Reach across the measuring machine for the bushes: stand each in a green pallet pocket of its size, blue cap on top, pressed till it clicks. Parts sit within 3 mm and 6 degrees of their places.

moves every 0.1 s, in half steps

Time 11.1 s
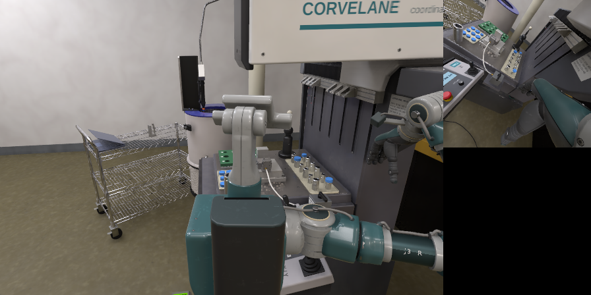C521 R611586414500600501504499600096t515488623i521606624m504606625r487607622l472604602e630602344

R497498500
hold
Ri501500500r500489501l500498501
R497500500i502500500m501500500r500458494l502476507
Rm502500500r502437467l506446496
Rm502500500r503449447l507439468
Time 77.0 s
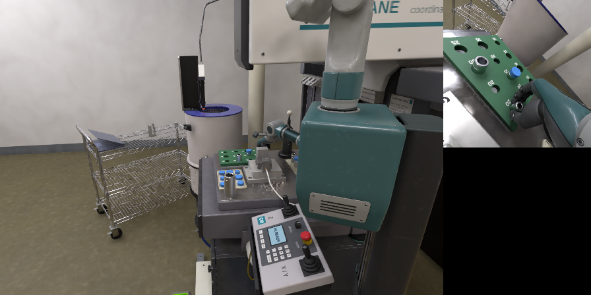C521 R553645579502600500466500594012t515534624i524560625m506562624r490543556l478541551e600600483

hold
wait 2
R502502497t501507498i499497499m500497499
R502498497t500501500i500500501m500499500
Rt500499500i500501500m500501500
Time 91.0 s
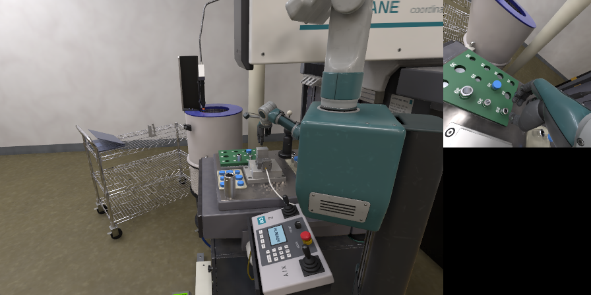C521 R551621576500600501499499600021t515529624i523565625m506565625r490540566l478539559e600596486

R540498491497462500500
R545498492499462502500e537496486
R543500491499466502500
R537500491500474500500
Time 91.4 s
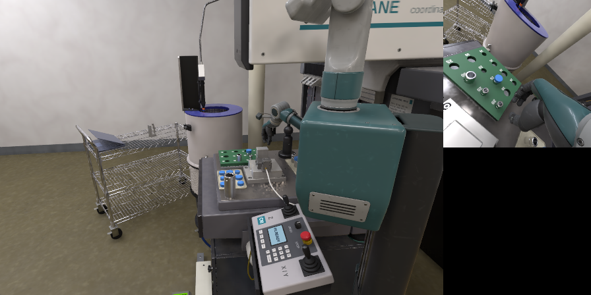C521 R559622575500600500473500596021t515529624i523565625m506565625r490540566l479539560e607596483

R525500494500484500500
hold
hold
hold
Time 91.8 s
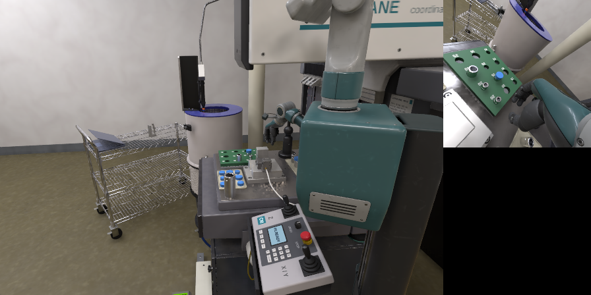C521 R562622574500600500466500594021t515529624i523565625m506565625r490540566l479539560e609596481

hold
R502498497
R505498497 B500500501
R511498496 B500499503
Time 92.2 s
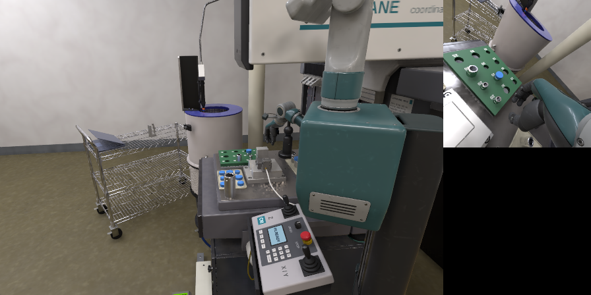C521 R562622574500600500466500594021t515529624i523565625m506565625r490540566l479539560e609596481

R515498494500502500500 B501498505
R521498493500504500500 B501498507
R525498494500504500500 B501498509
R532498492500504500500 B501497511
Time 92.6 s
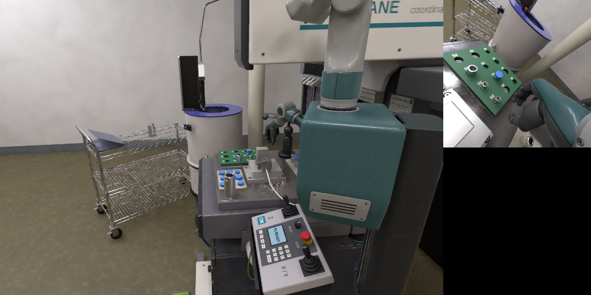C521 R563622574500600500467500594021t515529624i523565625m506565625r490540566l479539560e609597481

R536498490500506500500 B501496513
R541500489500506500500 B501496515
R546498490500506500500 B501496517
R551498489500508500500 B502495518
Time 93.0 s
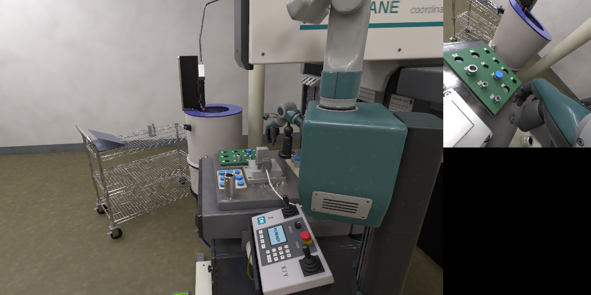C521 R563622574500600500467500594021t515529624i523565625m506565625r490540566l479539560e608599481

R553498488500508500500 B502495520
R558498487500508500500 B502495521
R561498487500510500500 B502494522
R565498485501510498500 B502494523
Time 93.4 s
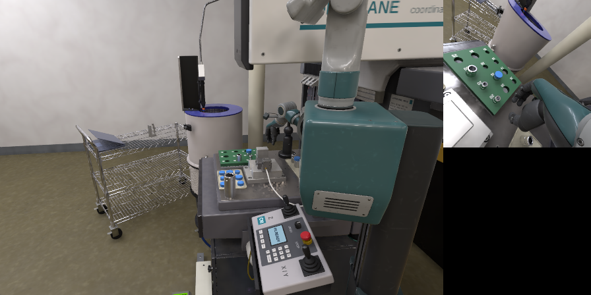C521 R563621574499600500467500594021t515529624i523565625m506565625r490540566l479539560e605601481

R567500486501510498500 B502494524
R570500486500510500500 B502494525
R568496485500510500500 B502493525
R570498486498510499500e529500479 B503493526
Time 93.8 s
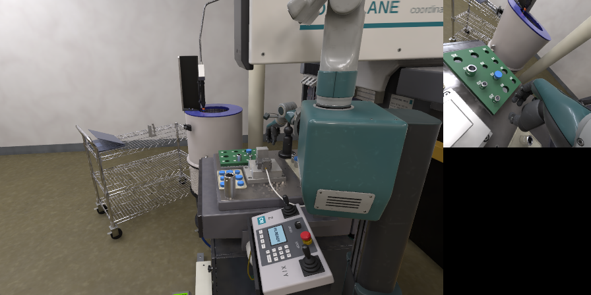C521 R564622574499600501467499594021t515529624i523565625m506565625r490540566l479539560e603604481

R570498486498510499500 B503493526
R571500484500510500500 B503493526
R571498484500510500500 B502493526
R571498484501512498500 B502494526
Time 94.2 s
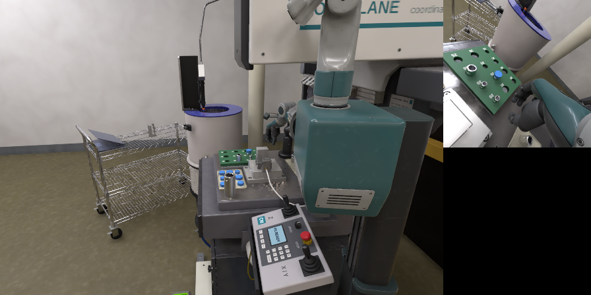C521 R564622574499600500467500594021t515529624i523565625m506565625r490540566l479539560e602605481

R567498486501510498500 B502494525
R565500485500510500500 B502494524
R564498487500510500500 B502494523
R560498488498510499500 B502494523
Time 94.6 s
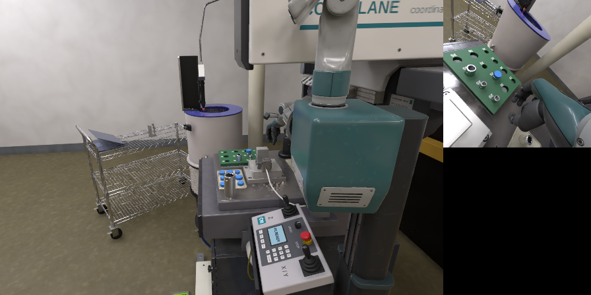C521 R564622574500600500467499595021t515529624i523565625m506565625r490540566l479539560e599606480

R557498489498508499500 B502494521
R553498488500508500500 B502494520
R550500488500508500500 B502495518
R544500489501506498500 B501496517
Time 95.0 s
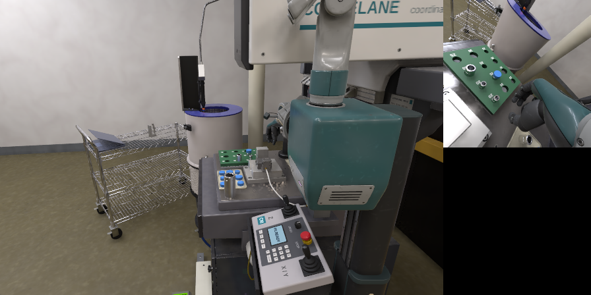C521 R564622574499600500468500595021t515529624i523565625m506565625r490540566l479539560e597607481

R537498491501506498500 B501497515
R535498492500506500500 B501497514
R529498492 B501497512
R523500493500504500500 B501497509
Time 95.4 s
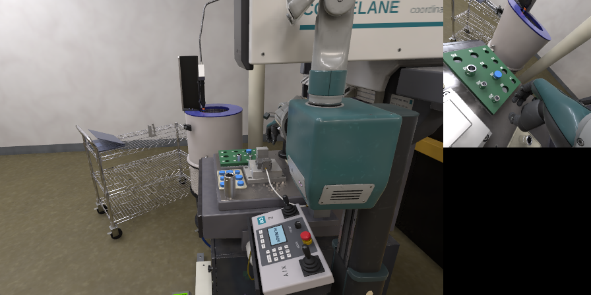C521 R564622574500600500467500594021t515529624i523565625m506565625r490540566l479539560e596607480

R519500495 B501498507
R514498495 B501498505
B500499504
R500498497
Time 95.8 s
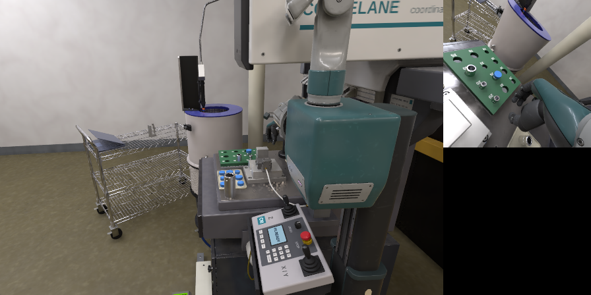C521 R564622574500600500467500594021t515529624i523565625m506565625r490540566l479539560e595607480

hold
hold
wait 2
Re510488503
Re529474502
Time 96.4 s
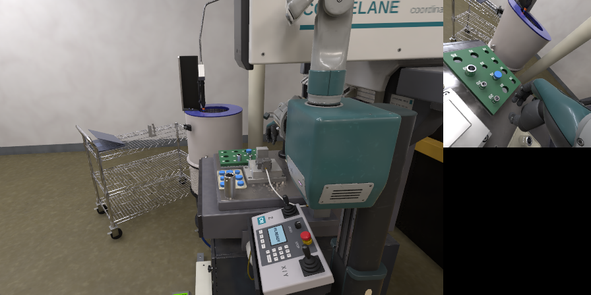C521 R564622575500600500467500594021t515529624i523565625m506565625r490540566l479539560e596607480

Re540464501
Re540462501
R498500496e529470502
hold
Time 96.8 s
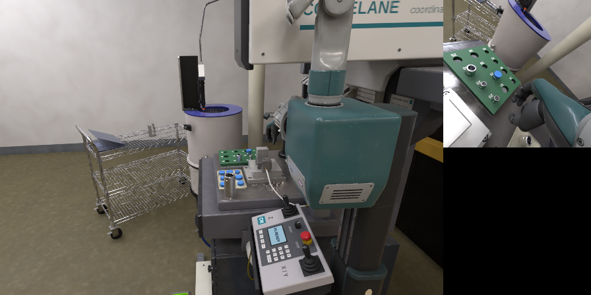C521 R564622574500600500467500594021t515529624i523565625m506565625r490540566l479539560e604600480

hold
hold
R512500491t500494500i500506500m500506500
R528502484
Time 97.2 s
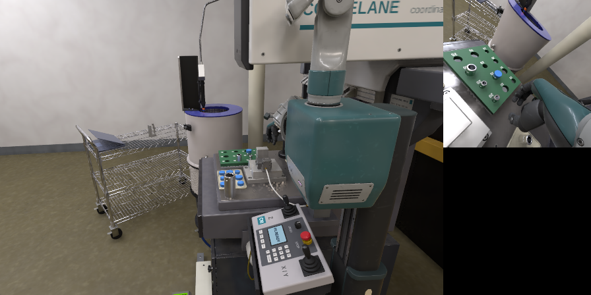C521 R565622574500600500467500594026t515526624i523568625m506568625r490540566l479539560e605600479

R549506467
R564510451
R572516434
R572520424
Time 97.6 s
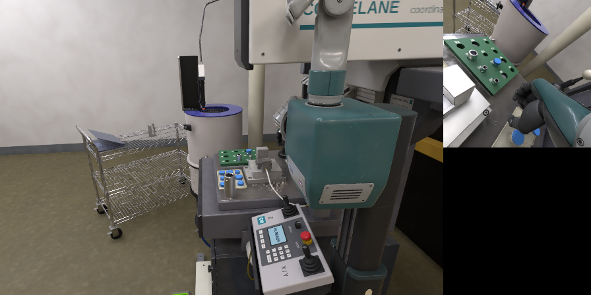C521 R579625563500600501467499594032t515523624i523571625m506571625r490540566l479539560e611602469

R567524415e517530414
R562524411e501540412
R556526409e500534409
R553528412e508520409
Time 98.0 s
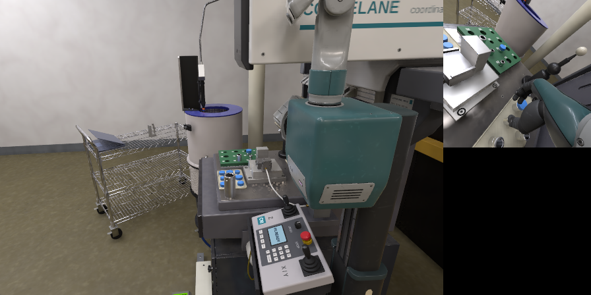C521 R591630546500600501467499594032t515523624i523571625m506571625r490540566l479539560e613608449

R546528422498500499500e507510419
R538526436e493518438
R523524457e480524461
R511522476e476524481
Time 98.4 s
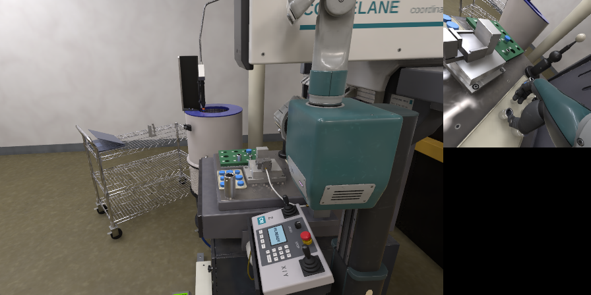C521 R598635534500600500467500594032t515523624i523571625m506571625r490540566l479539560e612612435

R503514490e480518497
R501508496e483516505
hold
hold
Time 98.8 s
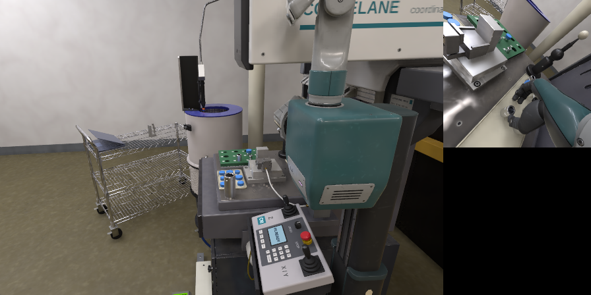C521 R599637534500600500467500594032t515523624i523571625m506571625r490540566l479539560e609616435

hold
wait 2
R494500498
hold
hold
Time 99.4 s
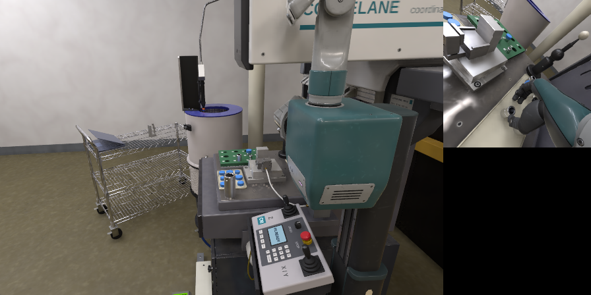C521 R598637534500600500467500594032t515523624i523571625m506571625r490540566l479539560e608616435

R497498498
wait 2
R503510500e482514506
R506522499e465528508
R504534498e455534508
